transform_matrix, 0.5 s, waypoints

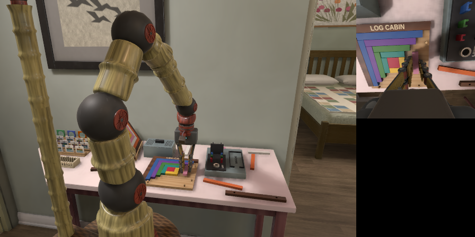R 440 -12 41, 0 1 -100, 26 -97 -1, 17. Base. Camera -419 -391 596, 85 41 -33, 43 -90 -1
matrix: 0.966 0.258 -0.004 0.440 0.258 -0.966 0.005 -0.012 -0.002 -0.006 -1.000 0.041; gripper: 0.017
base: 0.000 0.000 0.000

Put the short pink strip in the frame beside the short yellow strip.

matrix: 0.966 0.258 -0.005 0.440 0.258 -0.966 0.004 -0.011 -0.003 -0.005 -1.000 0.033; gripper: 0.033
